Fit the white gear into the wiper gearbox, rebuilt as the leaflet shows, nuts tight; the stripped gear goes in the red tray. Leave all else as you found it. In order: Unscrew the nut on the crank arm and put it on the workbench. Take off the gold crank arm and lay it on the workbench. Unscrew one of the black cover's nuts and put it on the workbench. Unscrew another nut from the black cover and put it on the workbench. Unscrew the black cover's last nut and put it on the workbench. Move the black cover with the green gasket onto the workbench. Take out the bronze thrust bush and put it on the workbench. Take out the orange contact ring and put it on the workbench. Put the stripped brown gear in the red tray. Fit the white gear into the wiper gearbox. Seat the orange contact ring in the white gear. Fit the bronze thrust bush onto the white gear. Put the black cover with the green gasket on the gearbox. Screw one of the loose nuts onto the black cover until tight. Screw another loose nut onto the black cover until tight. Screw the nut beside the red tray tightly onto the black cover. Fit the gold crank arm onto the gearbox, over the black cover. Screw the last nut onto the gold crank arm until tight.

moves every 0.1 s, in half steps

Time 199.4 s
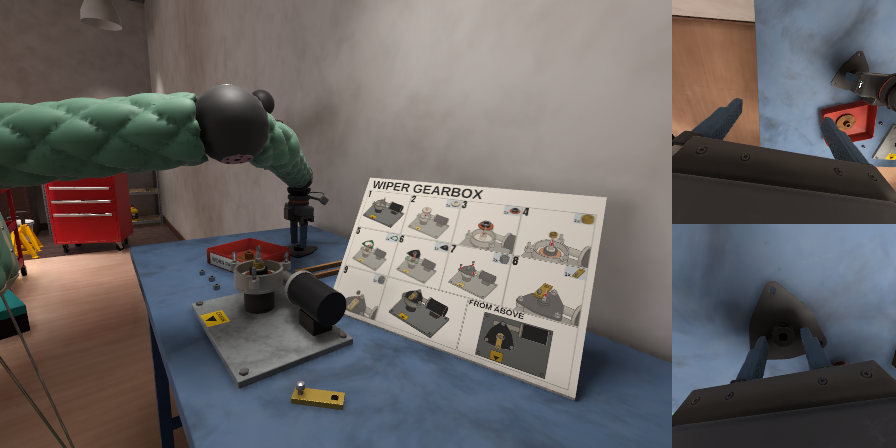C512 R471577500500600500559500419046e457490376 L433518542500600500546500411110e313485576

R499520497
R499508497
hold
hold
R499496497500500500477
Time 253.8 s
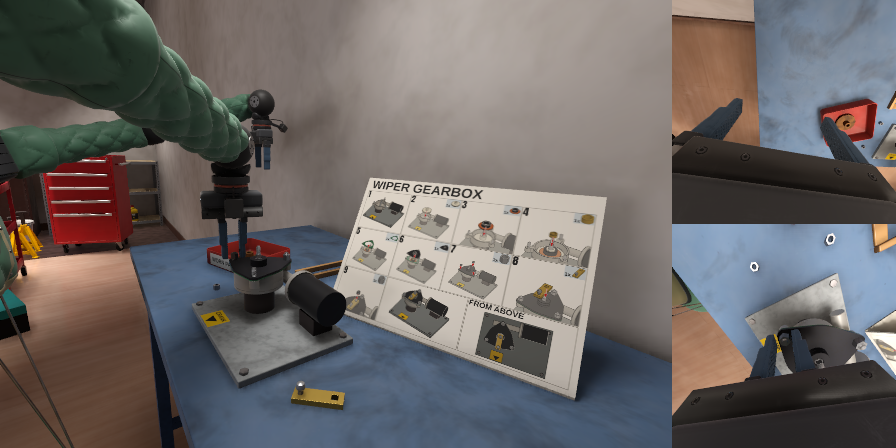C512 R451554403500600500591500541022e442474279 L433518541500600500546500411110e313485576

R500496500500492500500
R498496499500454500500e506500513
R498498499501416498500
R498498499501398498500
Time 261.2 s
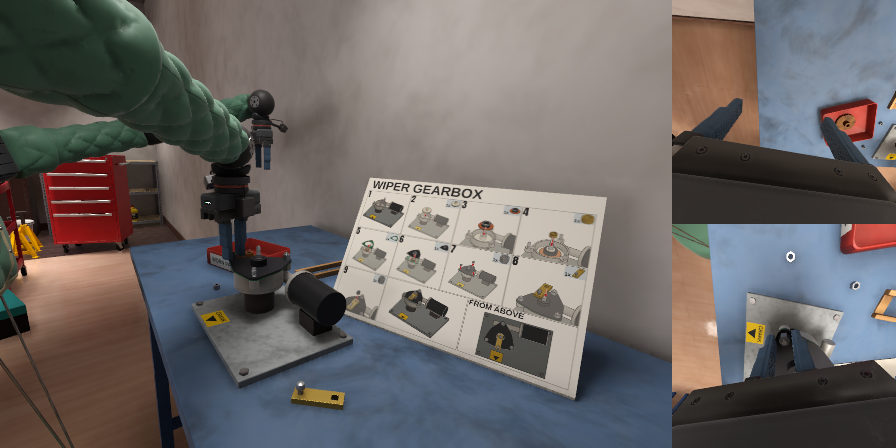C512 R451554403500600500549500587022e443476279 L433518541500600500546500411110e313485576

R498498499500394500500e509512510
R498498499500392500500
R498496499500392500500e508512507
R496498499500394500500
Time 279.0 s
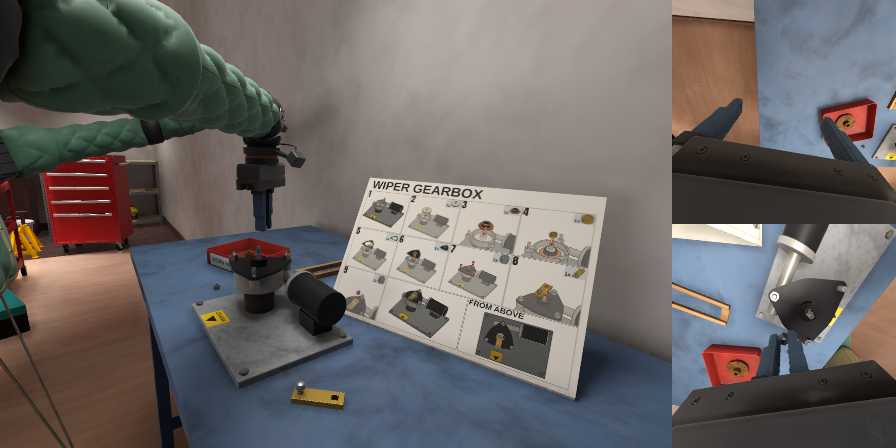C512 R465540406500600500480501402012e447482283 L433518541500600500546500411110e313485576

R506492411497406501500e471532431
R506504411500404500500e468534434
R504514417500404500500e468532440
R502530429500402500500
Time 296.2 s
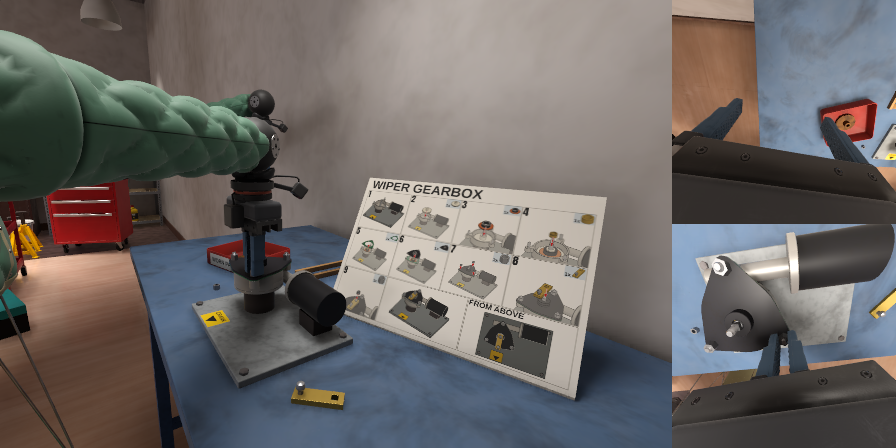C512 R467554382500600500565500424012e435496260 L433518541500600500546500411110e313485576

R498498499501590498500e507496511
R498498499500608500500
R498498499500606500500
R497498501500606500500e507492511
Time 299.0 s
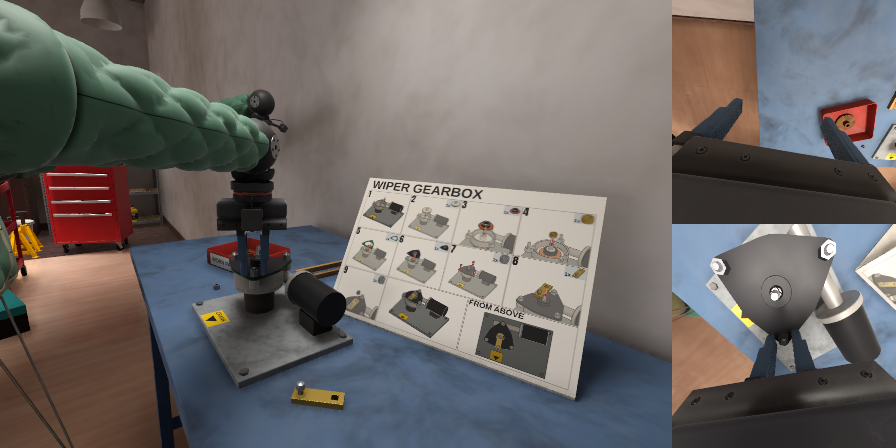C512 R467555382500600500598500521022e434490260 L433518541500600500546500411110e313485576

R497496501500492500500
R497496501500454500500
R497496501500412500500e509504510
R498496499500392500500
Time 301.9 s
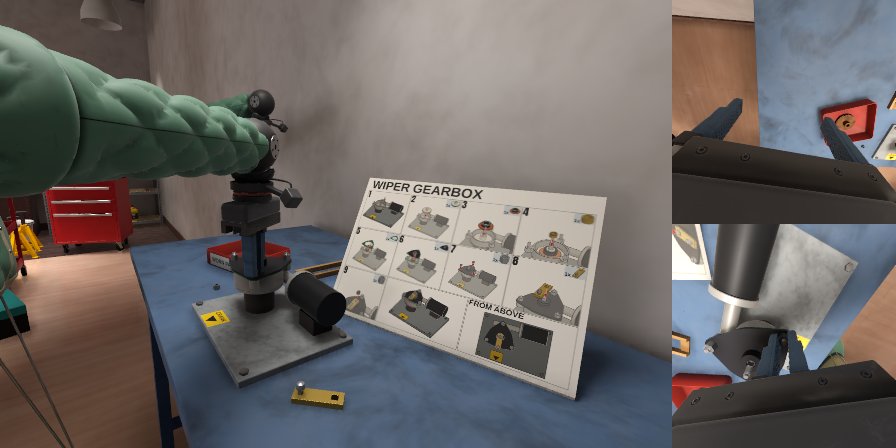C512 R467555382500600500470500405012e435495259 L433518541500600500546500411110e313485576

hold
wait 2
R497496501500542500500
R497496501500586500500
R497496501500602500500e508492513
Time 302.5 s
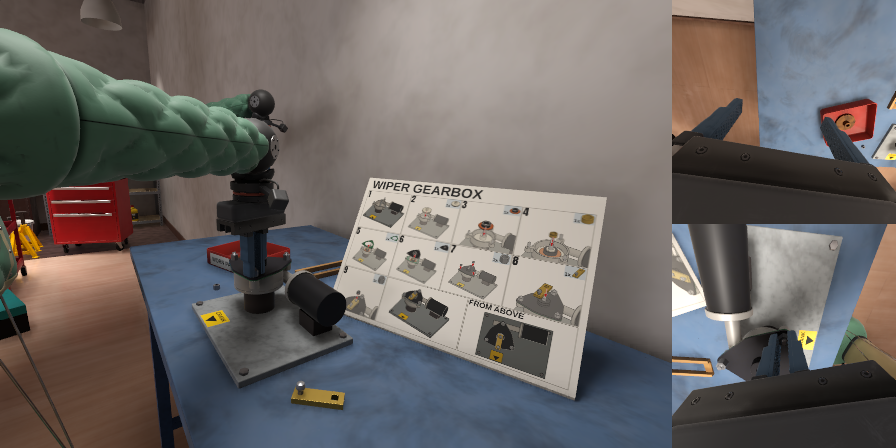C512 R467555382500600500434500425012e435495259 L433518541500600500546500411110e313485576

R497496501500602500500
R497496501500600500500
R497496501500602500500e509498512
R497496501500602500500
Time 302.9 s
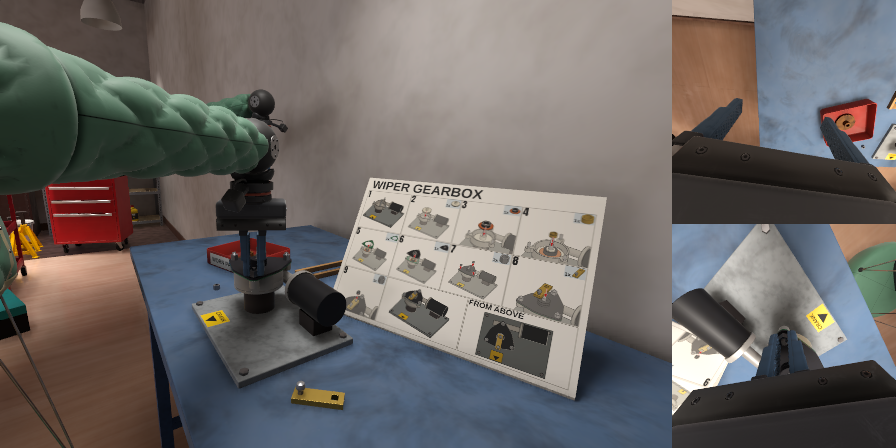C512 R467555382500600500402500482012e434494259 L433518541500600500546500411110e313485576

R497496501500600500500e508492513
R497496501500602500500
R497496501500604500500
R497496501500602500500e508494513
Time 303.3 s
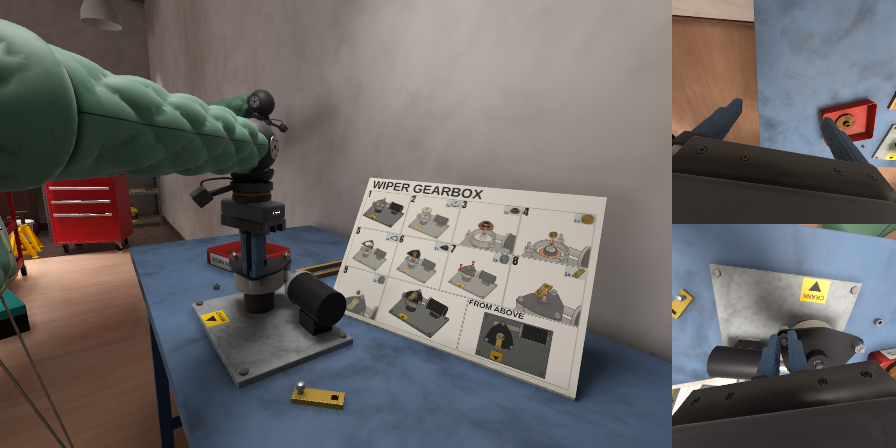C512 R467555382500600500422500563012e434494259 L433518541500600500546500411110e313485576

R499496502500600500500
R499496502500602500500
R499496502500596500500e508490513
R499496502500576500500
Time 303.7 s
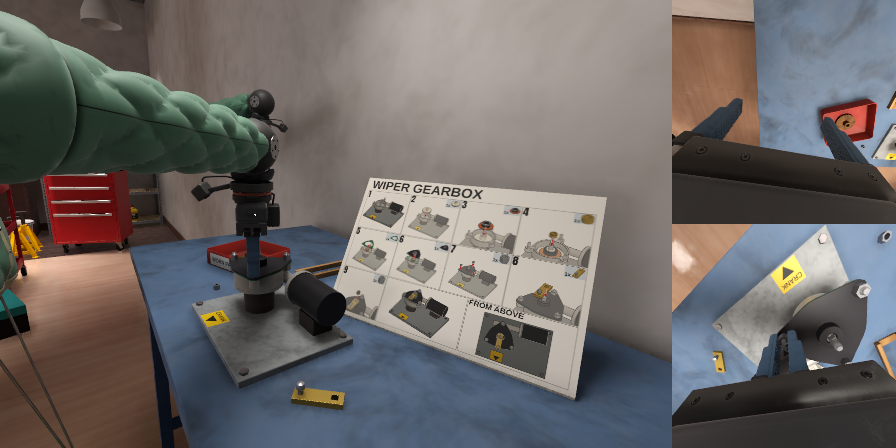C512 R467555382500600500484500599012e434492260 L433518541500600500546500411110e313485576

R500496500498550499500
R500496500498540499500
R500496500501538498500
R500496500501536498500
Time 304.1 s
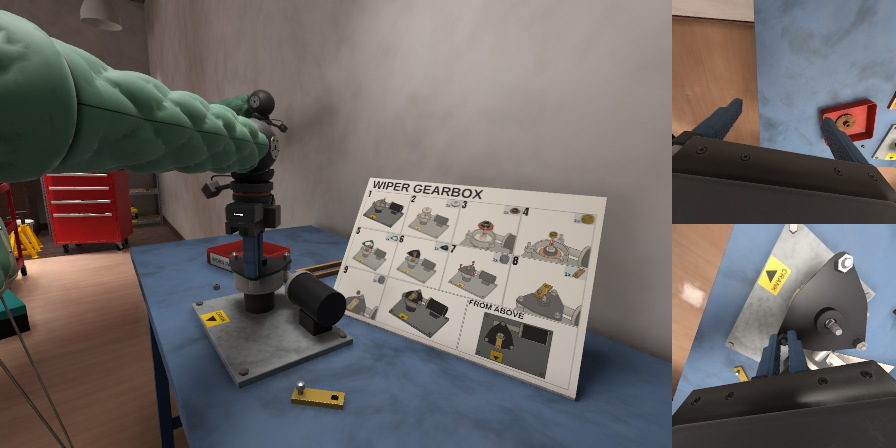C512 R467555382500600500511500599012e434492260 L433518541500600500546500411110e314485576

R500496500501536498500
R500496500500538500500
R500496500498536499500
R500496500499522497500
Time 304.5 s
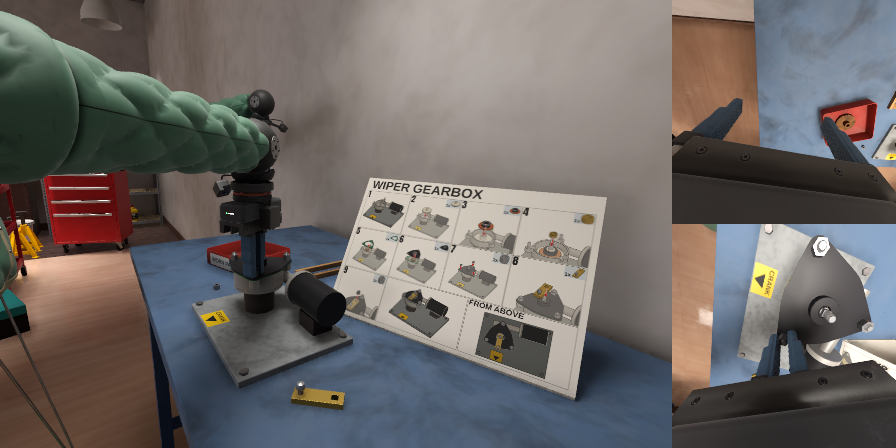C512 R467555382500600500539500592012e434492260 L433518541500600500546500411110e313485576

Re507492511
hold
hold
R498496499500500500510
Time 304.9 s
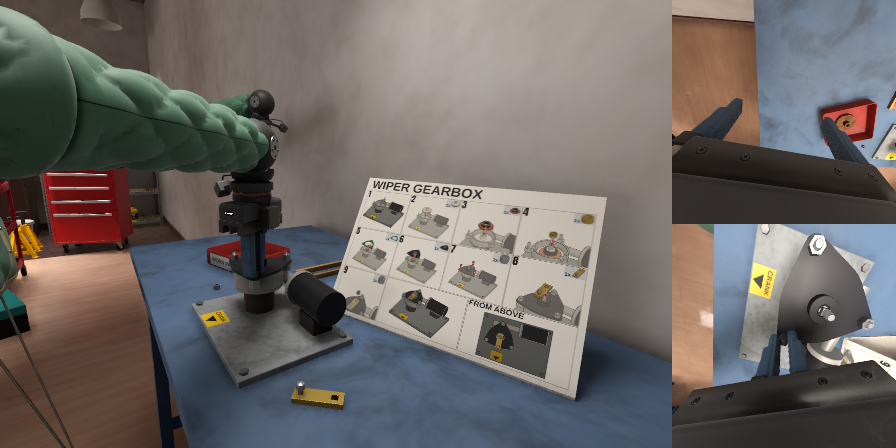C512 R467555382500600500540500592012e434491260 L433518541500600500546500411110e313485576

hold
hold
hold
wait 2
R497480501
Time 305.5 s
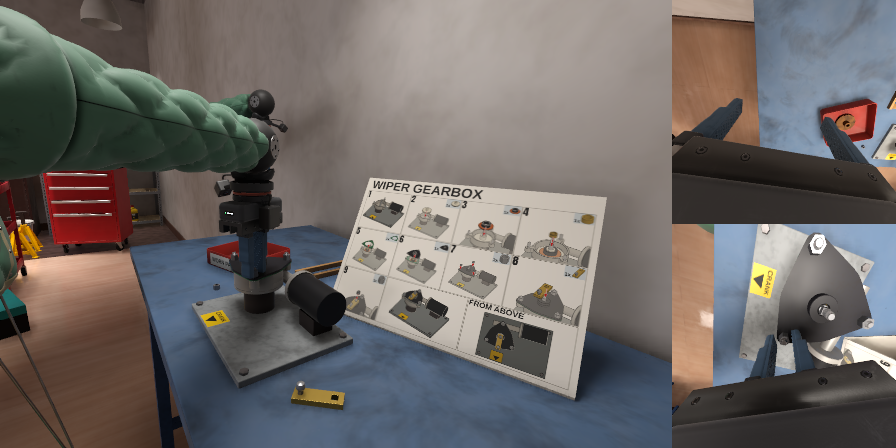C512 R467555382500600500540500592022e434491260 L433518541500600500546500411110e313485576

R498460499500500500514
R506446489500496500500
R515444476500490500500
R530454457501488498500
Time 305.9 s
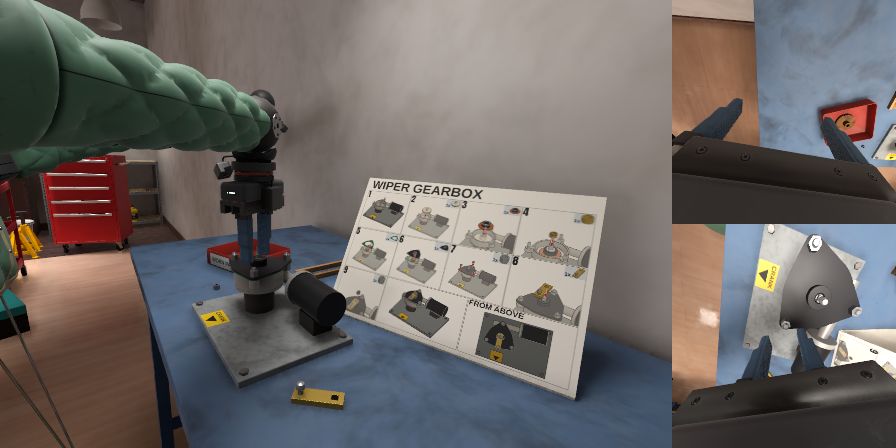C512 R468546380500600500538500593036e432490258 L433518541500600500546500411110e313485576

R539476444500488500500e483506477
R547494432500488500500e480512474
R551510427500488500500e478518471
R551534427498490499500
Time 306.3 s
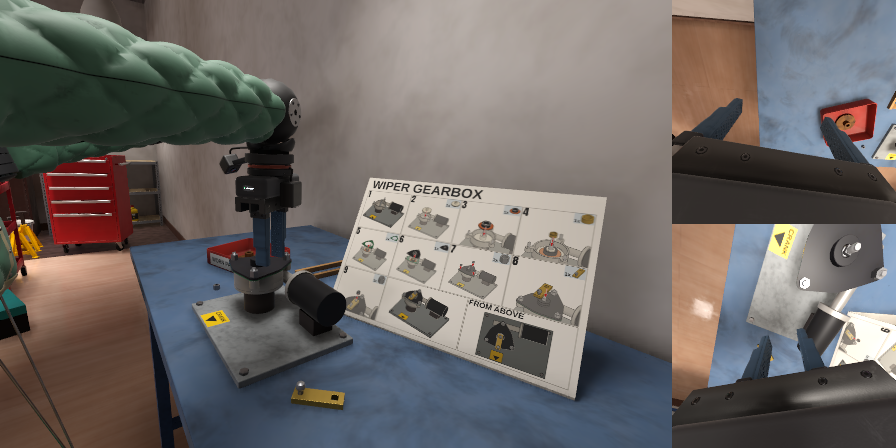C512 R479543365500600501528500596036e426493250 L433518541500600500546500411110e313485576

R554552426498490499500
R551564427500488500500
R551568427501488498500
R547570434499488497500
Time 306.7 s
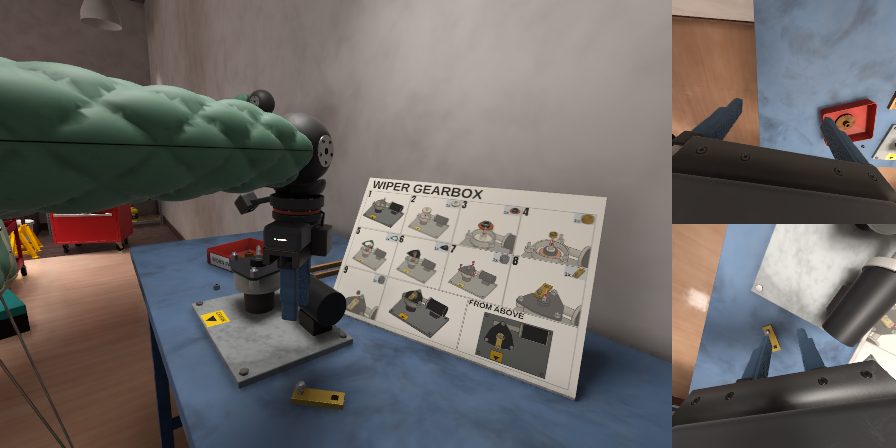C512 R491557349500600500520500598036e421501243 L433518541500600500546500411110e313485576

R540566442498488499500
R528554461501490498500e502510501
R515538476501492498500e506502506
R506516489
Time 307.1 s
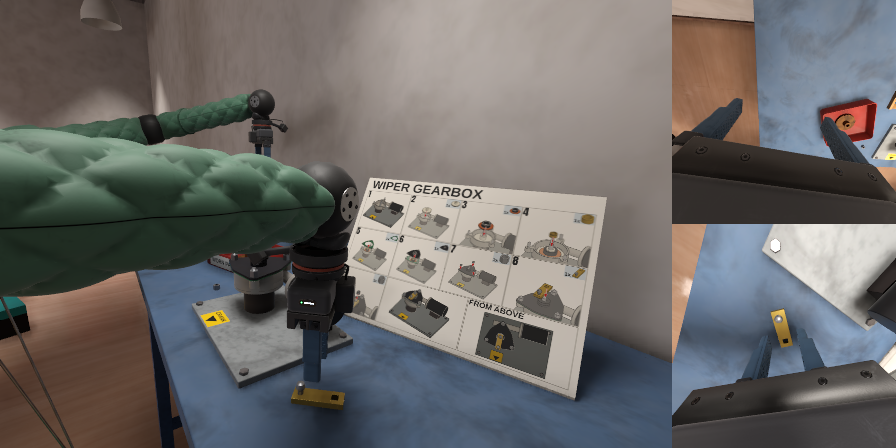C512 R498570339500600500512500599036e418504241 L433518541500600500546500411110e313485576

R501502498
hold
hold
R496512501
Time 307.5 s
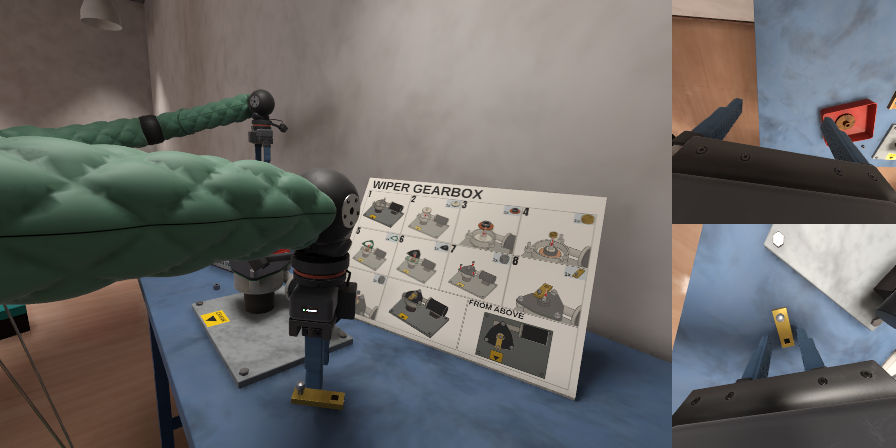C512 R498571339500600500512500599036e418504240 L433518541500600500546500411110e313485576

R496528501
R497532501
R497530501
R497522501
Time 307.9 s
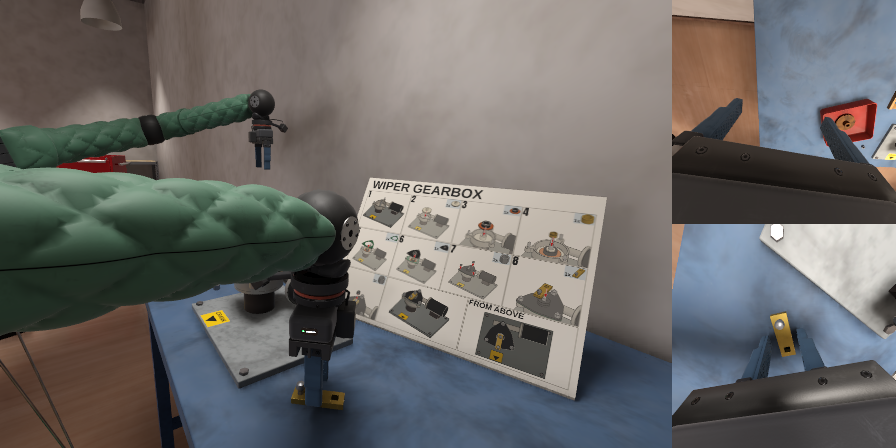C512 R498578339500600500512500599036e419505241 L433518541500600500546500411110e313485576

R497512501
R497504501
hold
hold
R498496499500500500478
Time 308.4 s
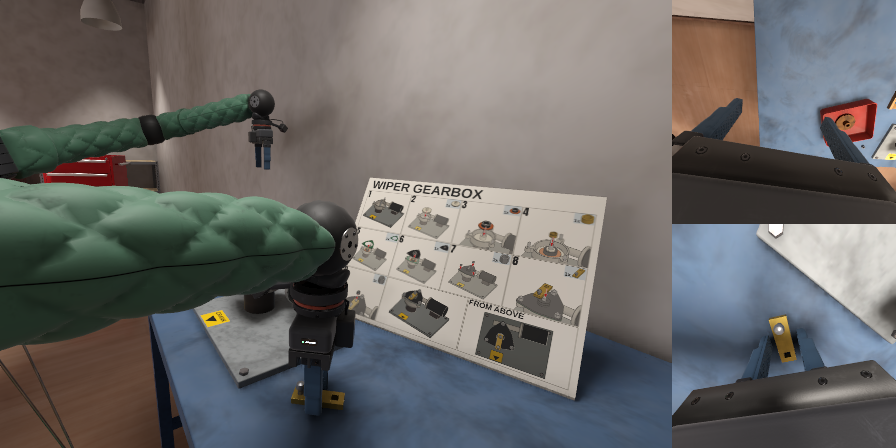C512 R498580339500600500512500599036e419506241 L433518541500600500546500411110e313485576

hold
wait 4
R497496501500500500490
hold
hold
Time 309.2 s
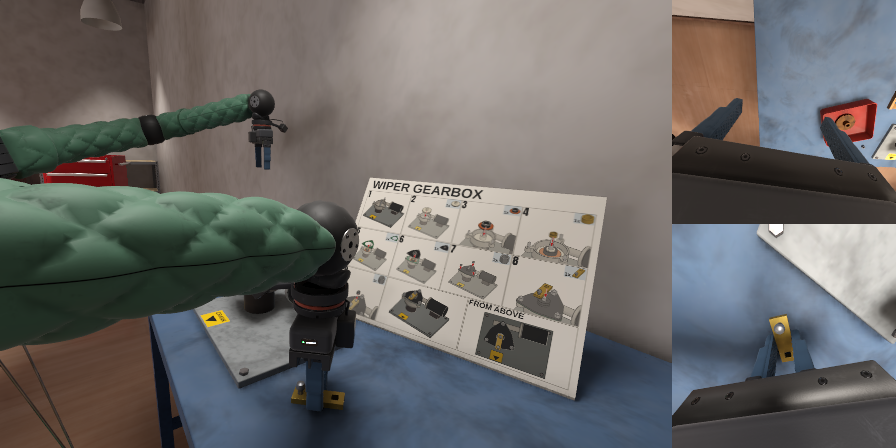C512 R498580339500600500512500599021e419506241 L433518541500600500546500411110e313485576

R496474501500498500500
R494452506500494500500
R484432520500486500500
R470420536500478500500e516476516
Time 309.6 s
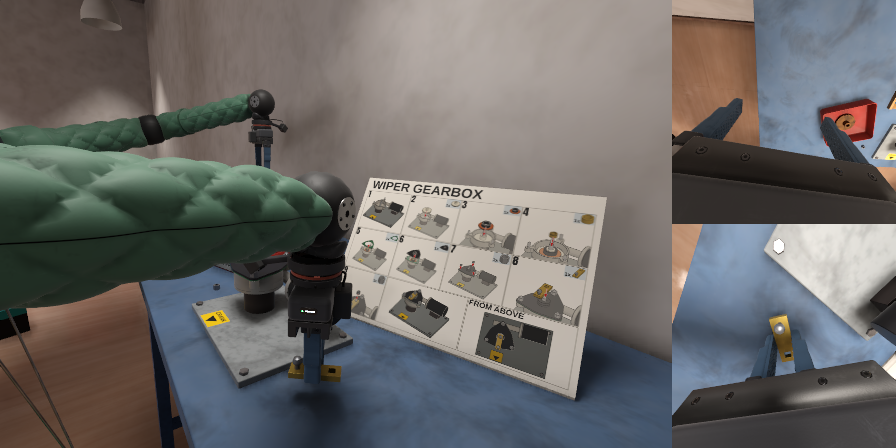C512 R496570342500600500504500600021e419505241 L433518541500600500546500411110e313486576

R457414555500474500500e522470523
R447412572498472499500e532466535
R441414583498472499500e540468544
R438418584500472500500e539464546
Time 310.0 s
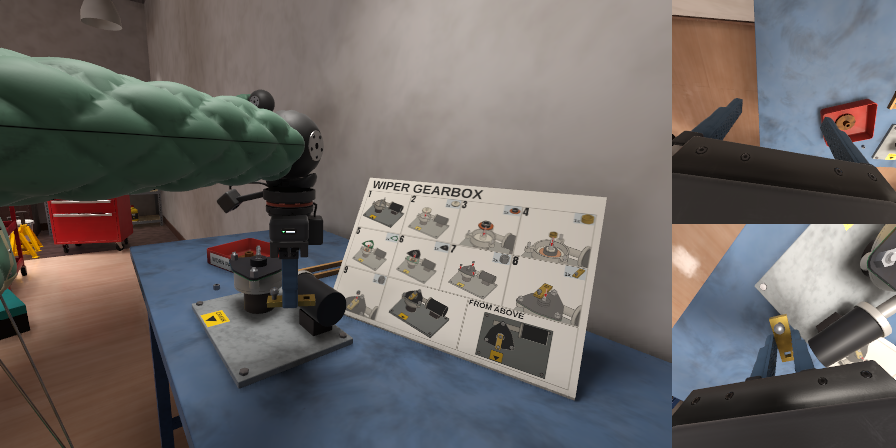C512 R485552358501600500483501599021e423498245 L433518541500600500546500411110e313485576

R438432584501472503500e542464551
R438448584501472503500e543466553
R438470586500472500500e545470558
R436488586500474500500e545472560
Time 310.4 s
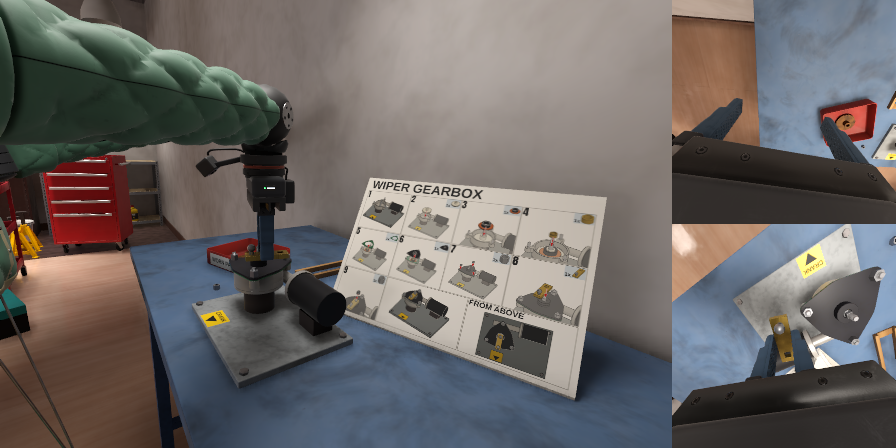C512 R472543376501600500463501593021e430491255 L433518541500600500546500411110e313485576

R439496582500474500500e544476562
R443498577502472501500e541478563
R452498564502472501500
R464496547500474500500
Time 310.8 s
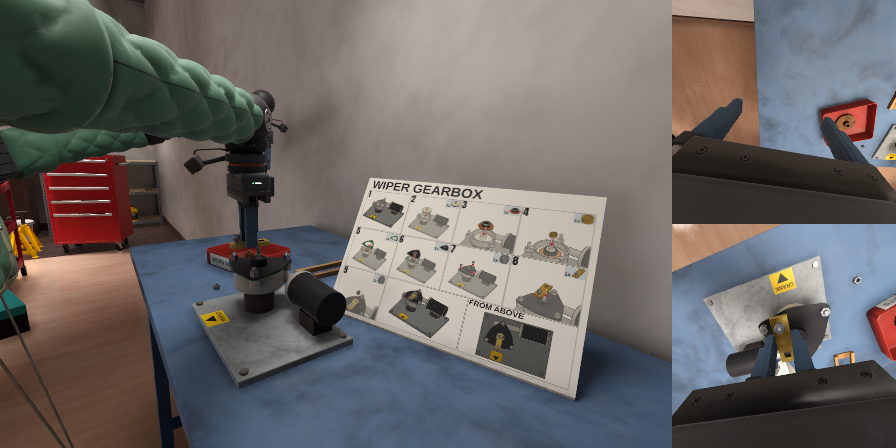C512 R462544391500600500445500583021e437486265 L433518541500600500546500411110e314485576

R480496527500482500500
R490496509
R496500501502498501500
R499504497
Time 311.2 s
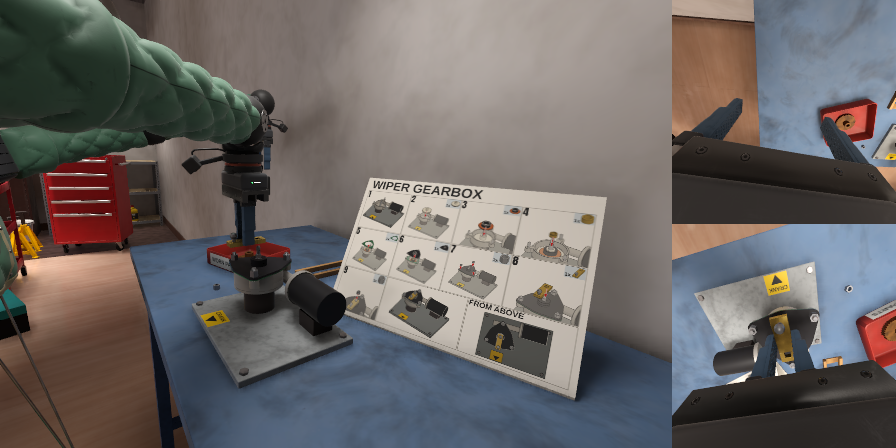C512 R460544393500600500440500580021e439486268 L433518541500600500546500411110e313485576

hold
hold
hold
R497498501
R497500501498502499500
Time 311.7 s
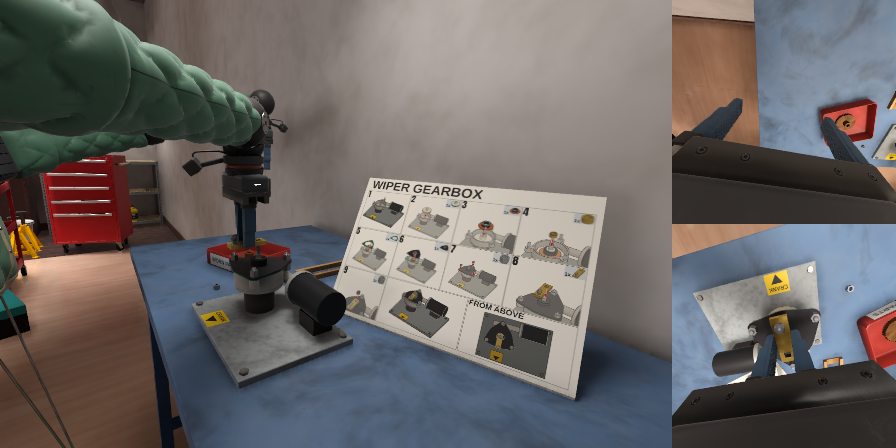C512 R460545393500600500440500580021e439486268 L433518541500600500546500411110e313485576

R498504499
R498506499
R498508499
R497508501
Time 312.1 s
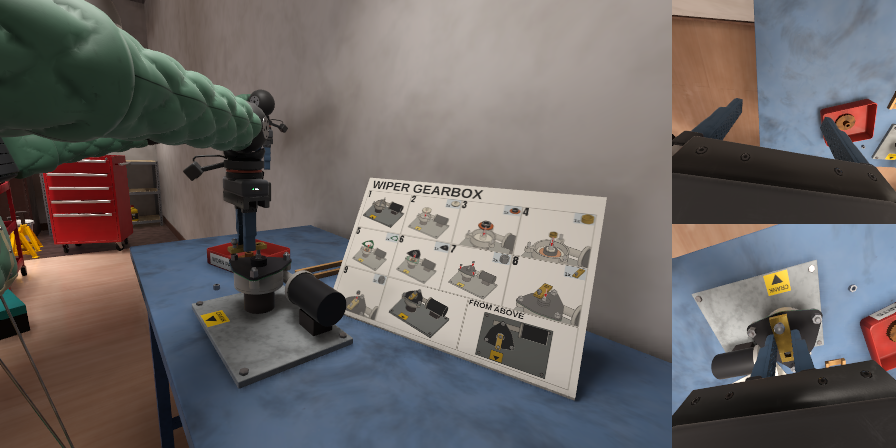C512 R460547393500600500441500581021e440487269 L433518541500600500546500411110e313485576

R496508501
R496508499
R498508499
hold
